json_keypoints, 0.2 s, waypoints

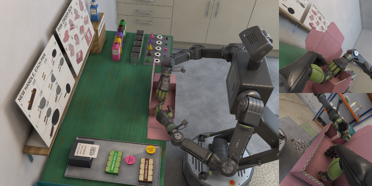R 473 -53 818, 14 1 -99, 0 100 1, 61, tips 14 10 124, 20 87 125, 4 86 125, -12 87 122, -27 89 109. L 452 92 884, -7 -98 -20, -89 15 -43, 22, tips 23 -36 121, 21 -71 125, 4 -75 125, -12 -78 121, -28 -80 109. Base. Camera 495 1230 2160, 7 -69 -72, -99 -12 2
{"right": {"points": [456.8, -54.7, 936.6, 473.3, -93.8, 817.3, 473.2, -12.9, 818.2], "thumb": [14.1, 10.5, 124.1], "index": [20.2, 86.7, 125.4], "middle": [4.0, 86.1, 124.9], "ring": [-12.4, 86.8, 121.7], "little": [-27.4, 88.8, 108.9]}, "left": {"points": [460.0, 209.5, 908.1, 433.2, 95.3, 875.1, 471.0, 89.1, 893.1], "thumb": [22.8, -35.6, 121.3], "index": [20.7, -71.4, 124.7], "middle": [4.2, -74.5, 124.5], "ring": [-11.6, -78.0, 121.2], "little": [-27.7, -80.3, 109.3]}, "base": [0.0, 0.0, 0.000]}

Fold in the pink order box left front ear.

{"right": {"points": [458.4, -53.9, 926.8, 473.6, -96.5, 808.1, 473.8, -13.6, 807.3], "thumb": [15.1, 8.0, 124.3], "index": [20.9, 84.3, 125.4], "middle": [4.1, 84.9, 125.0], "ring": [-12.4, 87.3, 121.7], "little": [-27.5, 89.2, 109.0]}, "left": {"points": [461.4, 210.1, 898.7, 427.4, 97.1, 861.7, 479.5, 88.2, 889.4], "thumb": [15.1, -21.4, 123.7], "index": [20.6, -75.4, 125.7], "middle": [4.2, -76.4, 124.5], "ring": [-12.4, -78.7, 121.4], "little": [-27.7, -80.2, 109.3]}, "base": [-0.4, -0.1, 0.000]}
